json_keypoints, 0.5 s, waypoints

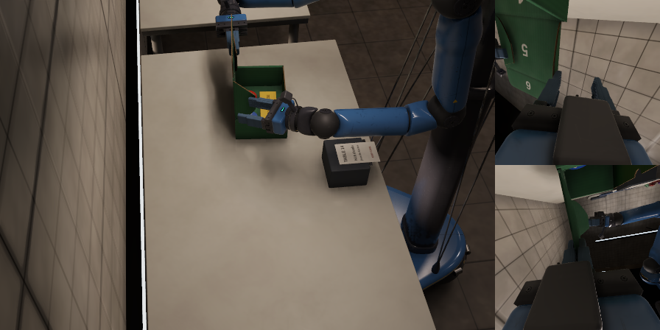R 576 -118 1079, -8 98 -17, -100 -8 2, 8. L 536 144 1078, 89 -41 -17, 42 91 0, 60. Base. Camera 544 1410 2299, 0 -66 -75, -100 1 0
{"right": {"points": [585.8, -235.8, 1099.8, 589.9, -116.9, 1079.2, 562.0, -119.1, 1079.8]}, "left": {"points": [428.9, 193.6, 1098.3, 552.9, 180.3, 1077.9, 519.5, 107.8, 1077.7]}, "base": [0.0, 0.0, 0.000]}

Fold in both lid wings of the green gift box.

{"right": {"points": [585.9, -234.7, 1099.8, 586.3, -116.1, 1079.2, 566.4, -117.6, 1079.7]}, "left": {"points": [476.6, 206.7, 1099.8, 580.2, 137.1, 1079.2, 516.6, 88.5, 1078.8]}, "base": [0.1, -0.1, 0.000]}
